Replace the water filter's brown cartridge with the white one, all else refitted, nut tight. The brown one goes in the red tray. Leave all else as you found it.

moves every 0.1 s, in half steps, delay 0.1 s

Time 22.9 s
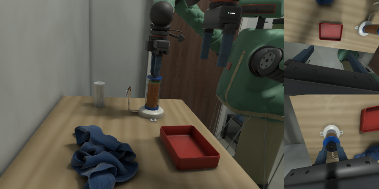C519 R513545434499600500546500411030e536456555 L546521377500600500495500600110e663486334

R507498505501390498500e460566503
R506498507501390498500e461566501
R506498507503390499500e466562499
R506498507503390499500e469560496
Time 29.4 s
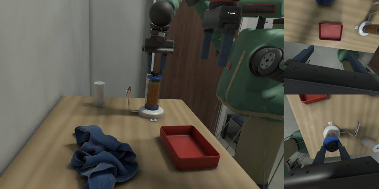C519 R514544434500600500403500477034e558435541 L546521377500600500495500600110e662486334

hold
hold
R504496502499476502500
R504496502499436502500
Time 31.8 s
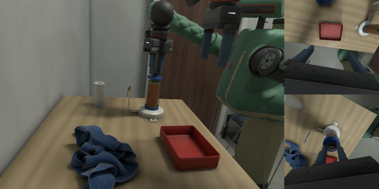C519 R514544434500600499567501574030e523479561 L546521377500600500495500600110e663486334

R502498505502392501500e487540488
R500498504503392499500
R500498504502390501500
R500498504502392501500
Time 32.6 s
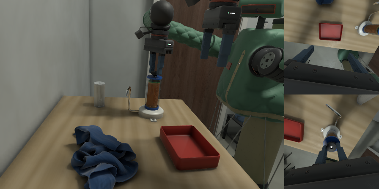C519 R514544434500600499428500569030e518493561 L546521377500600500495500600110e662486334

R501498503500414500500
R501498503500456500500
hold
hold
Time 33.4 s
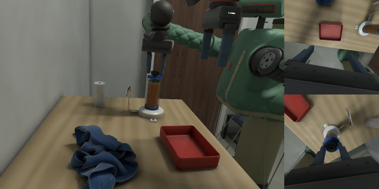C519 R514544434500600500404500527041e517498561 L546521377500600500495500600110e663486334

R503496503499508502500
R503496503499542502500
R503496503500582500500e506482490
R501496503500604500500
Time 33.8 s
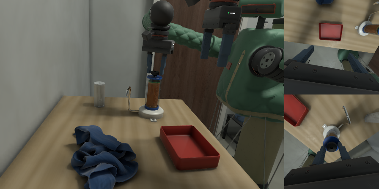C519 R514544434500600500411500545041e517497561 L546521377500600500495500600110e663486334

R502496501500608500500
R502498501500606500500
R501496503500610500500
R501496503498610499500e509474493
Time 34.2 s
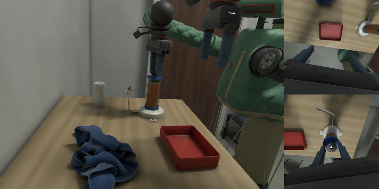C519 R514544434500600500467499594041e519491561 L546521377500600500495500600110e663486334

R503496503498608499500
R501496503499610502500
R504498502500608500500
R502496501500606500500
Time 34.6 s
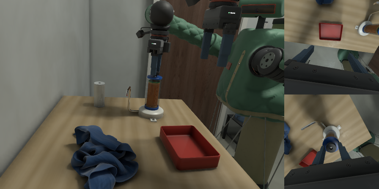C519 R514544434500600500542500591041e521484561 L546521377500600500495500600110e663486334

R501496503500606500500e515470485
R501496503500608500500
R504496502500606500500
R504496502500610500500
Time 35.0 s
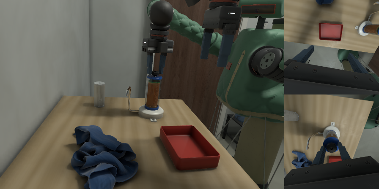C519 R514544434500600500596500527041e525475560 L546521377500600500495500600110e663486334

R503496503499608502500e518466482
R501496503499608502500
R502496501500608500500e524462478
R502498501498606499500
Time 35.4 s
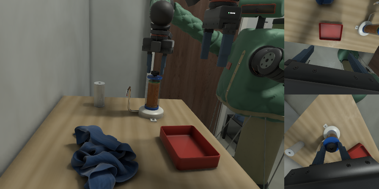C519 R514544434500600500588500452041e530466558 L546521377500600500495500600110e663486334

R501496503499608502500
R502496505500610500500
R503496503500606500500e532462470
R502496501500608500500
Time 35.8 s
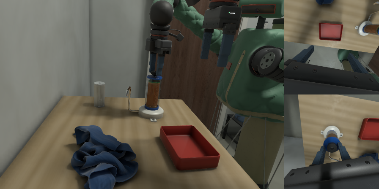C519 R514544434500600500538500408041e534459557 L546521377500600500495500600110e662486334

R502496501500608500500
R501496503500610500500
R501496503500610500500
R504496502500606500500e544462455
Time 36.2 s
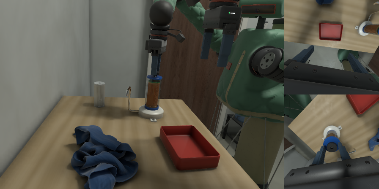C519 R514544434500600500463500407041e542449552 L546521377500600500495500600110e662486334

R503496503499606502500
R503496503499606502500
R501496503500600500500
R501496503500564500500
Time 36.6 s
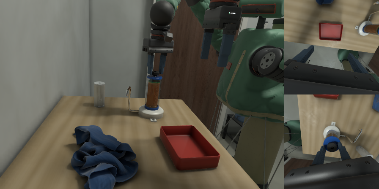C519 R514544434499600500409499459041e554439545 L546521377500600500495500600110e662486334

R501496503500526500500
R501498503
R501498503500500500460
hold
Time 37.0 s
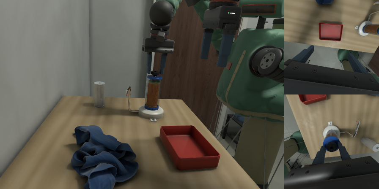C519 R514544434500600500403500478033e558436542 L546521377500600500495500600110e662486334

hold
hold
R504496502500492500500
R504496502500456500500
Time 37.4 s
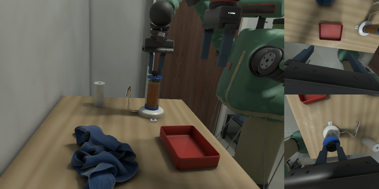C519 R514544434500600500403500476029e558436542 L546521377500600500495500600110e662486334

R504496502500416500500
R504496502500396500500
R504496502500392500500
R506496502500390500500
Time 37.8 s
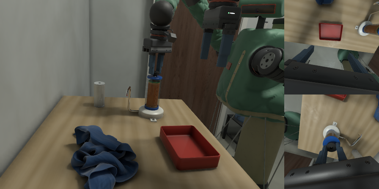C519 R513544434499600500438500422029e548443549 L546521377500600500495500600110e662486334

R506496502501390498500
R506496502501392498500e450562512
R506496502501390498500
R507496503501390498500
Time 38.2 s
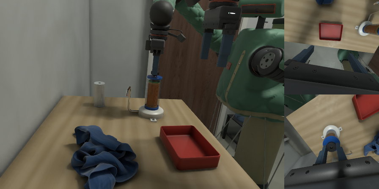C519 R513544434499600500509500400029e539453554 L546521377500600500495500600110e663486334

R507496505501390498500
R507496505501390498500
R507496505501388498500e465560501
R506496507501392498500
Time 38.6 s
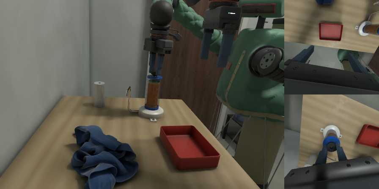C519 R513544434499600499570500429029e532462558 L546521376500600500495500600110e663486334

R506496507502392501500
R506496507502388501500
R504496506502390501500
R504496506502390501500e479552493
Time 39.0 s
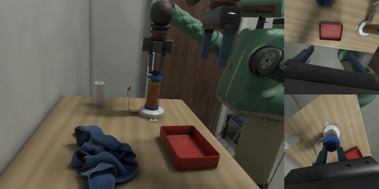C519 R514544433499600499600501497029e527471560 L546521376500600500495500600110e663486334

R503496508502390501500
R501496507502392501500
R501496507502390501500
R501496507502392501500e486544488
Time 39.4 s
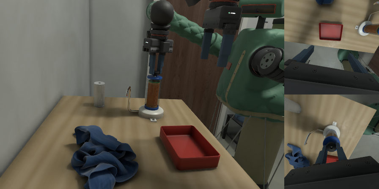C519 R514544434500600499574501567029e523480561 L546521377500600500495500600110e663486334

R501496507502388501500
R500496506502390501500
R500494504502392501500e491538485
R500494504502392501500
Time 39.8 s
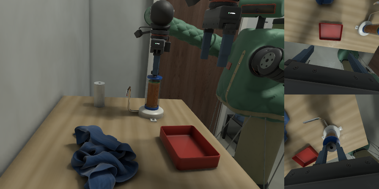C519 R514544434500600499506500600029e520487561 L546521377500600500495500600110e663486334

R500492504501390503500
R500492504499394502500
R501492503500394500500e495528485
R501496503502392501500
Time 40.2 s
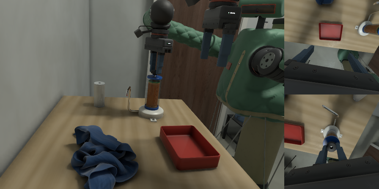C519 R514543434500600499427500569028e518494561 L546521377500600500495500600110e663486334

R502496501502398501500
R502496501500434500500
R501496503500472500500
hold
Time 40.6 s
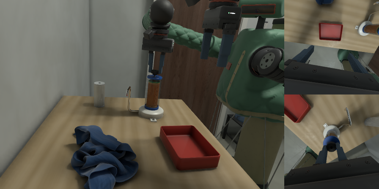C519 R514543434500600500404500527028e518497560 L546521377500600500495500600110e663486334

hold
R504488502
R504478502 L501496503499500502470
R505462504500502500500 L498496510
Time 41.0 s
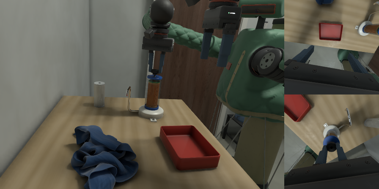C519 R514541434500600500404500527028e518497560 L546521377500600500495500600106e663486334

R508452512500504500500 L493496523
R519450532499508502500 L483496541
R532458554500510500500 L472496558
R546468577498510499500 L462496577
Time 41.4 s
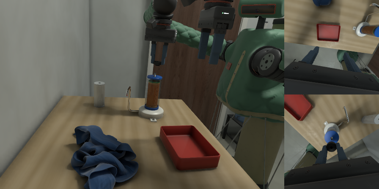C519 R516533438499600500405499530029e518493563 L543521382500600500495500600080e660482335

R554480589498512499500e496488572 L456496590
R558490595500512500500e499490577 L453498598
R561494594501512498500e500494574 L452498597
R562500592501512498500 L450500596
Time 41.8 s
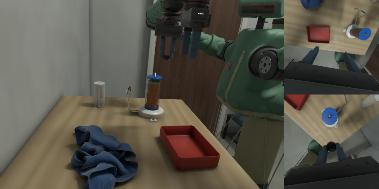C519 R527530456499600499407499538028e518489579 L533521400500600499495501600080e649464343

R560502592501512498500 L450500596
R552508580501510498500 L452506595
R543510565501510498500 L453514593
R528514542503512499500 L455530588
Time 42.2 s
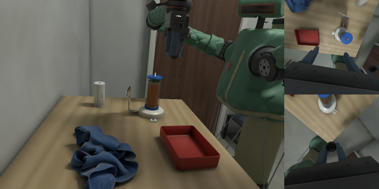C519 R538532473500600499411500545028e519489596 L522522420500600499495501600080e632448355

R516514524502512501500 L460544577
R509510510 L474552554
L485550531
L497536514
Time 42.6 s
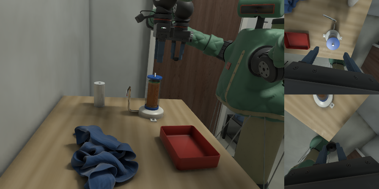C519 R540534478499600500414499551028e519489601 L515532433500600499495501600080e617442365

L502522505500502500500
L503510503
R501496503 L501504503
hold
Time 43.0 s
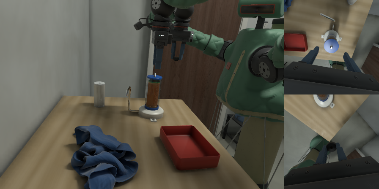C519 R541534478499600500414499551028e519489601 L514537434500600500496500600080e613443365

hold
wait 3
L503496503
L505494504
hold
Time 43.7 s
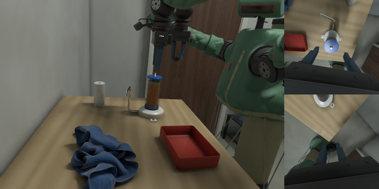C519 R541534478499600500414499551028e519489601 L514537434500600500496500600080e613443365

hold
L502496501
hold
L502500501
L502508501
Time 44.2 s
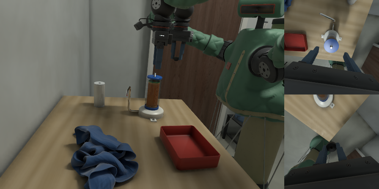C519 R541534478499600500414499551028e519489601 L515537434500600500496500600080e613443365

L500524500
L496544498
L496558498
L498562499
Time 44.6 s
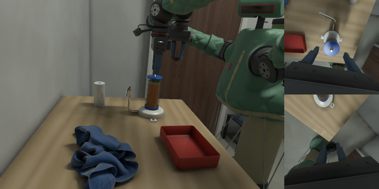C519 R541534478499600500414499551028e519489601 L514544434500600500496500600080e611444365

L502554501
L504538502
L503522503
hold
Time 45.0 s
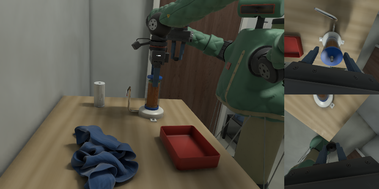C519 R540534478499600500414499551028e519489601 L514555434500600500496500600080e607447365

hold
L502496501500500500460
L502496501500500500460
L502496501500500500460
L501496503500500500460
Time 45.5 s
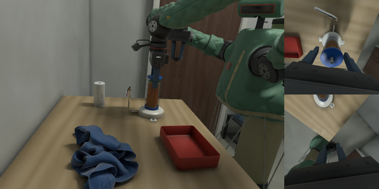C519 R541534478499600500414499551028e519489601 L514555434500600500496500600068e606447365

L501496503500500500490
L503496503500500500490
L504496502499500502490
hold
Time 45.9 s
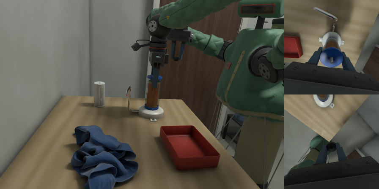C519 R540534478499600500414499551028e519489601 L514555434500600500496500600059e606447365

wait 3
L501496503
hold
hold
L501486503
L502470501
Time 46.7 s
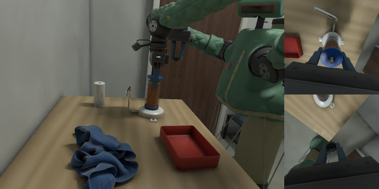C519 R541534478499600500414499551028e519489601 L514555434500600500496500600059e606447365

L502446501
L504426502
L503402503
L503390503
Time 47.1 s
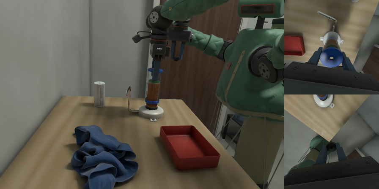C519 R541534478499600500414499551028e519489601 L514546434500600500496500600059e610445365

L501384503
L501388503
L502406501
L500426496
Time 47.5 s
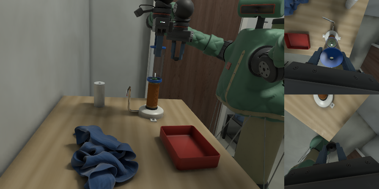C519 R541534478499600500414499551028e519489601 L514521434499600500496500600059e619439366

L494448472
L490462446
L485478416
L480488401
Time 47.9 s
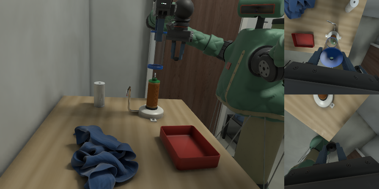C519 R541534478499600500414499551028e519489601 L512512426500600500496500600059e623441363

L479502394
L482518402
L482546413
L487574427
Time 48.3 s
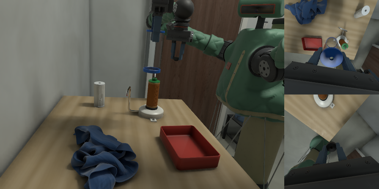C519 R541534478499600500414499551028e519489601 L508513407500600500496500600059e625447357

L490596446
L494606463
L496608477
L499604487
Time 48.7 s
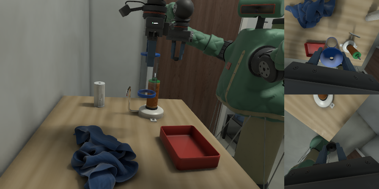C519 R540534478499600500414499551028e519489601 L505535394500600500496500600059e622459350

L502596494
L503580499
L502554501
L502532501
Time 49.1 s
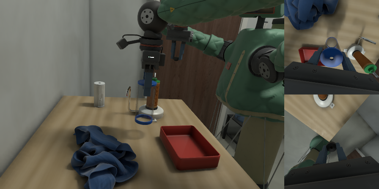C519 R540534478499600500414499551028e519489601 L505552392500600499496501600059e619463348

L504512502
hold
hold
L501496503
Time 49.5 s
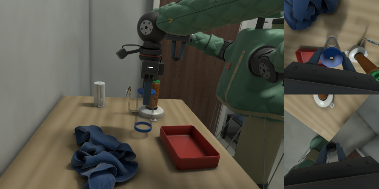C519 R541534478499600500414499551028e519489601 L505557392500600500496500600059e619465348

hold
L502502501
L502510501
L504518502
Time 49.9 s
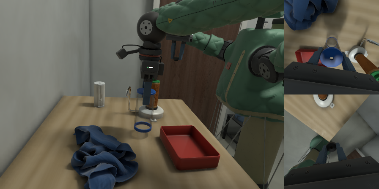C519 R540534478499600500414499551028e519489601 L505558392500600500496500600059e618465348

L503520503
L501516503
L501508503500500500522
L502502501
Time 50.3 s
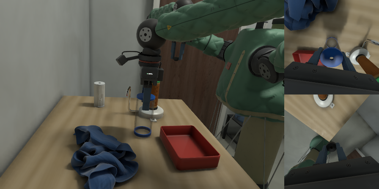C519 R541534478499600500414499551028e519489601 L505562392500600500496500600059e617466347

hold
hold
hold
hold
L501484503
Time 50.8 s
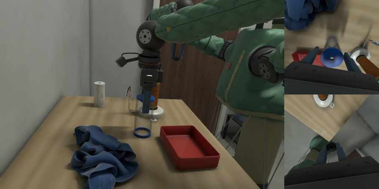C519 R541534478499600500414499551028e519489601 L505563392500600500496500600081e617466347

L503470503
L503444503
L505426504500500500460
L507412516500500500460
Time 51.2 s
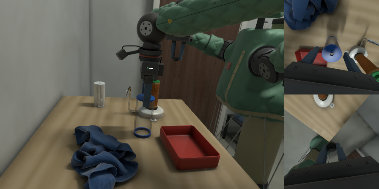C519 R540534478499600500414499551028e519489601 L505556392500600500496500600081e618465348

L510412534500498500460
L513426564
L519446590
L525468608500502500466
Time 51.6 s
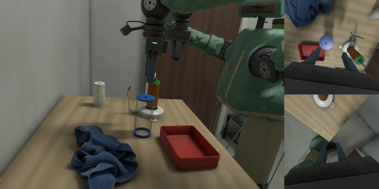C519 R541534478499600500414499551028e519489601 L507540401500600500495500600059e621458351

L525486612
L526498610
L524504605
L520514582
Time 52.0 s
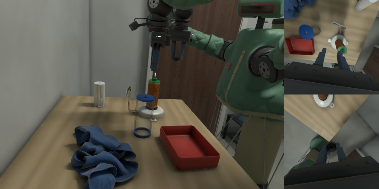C519 R541534478499600500414499551028e519489601 L511538423500600499496501600036e616449359

L514524560
L509540530
L504550512
L502542501
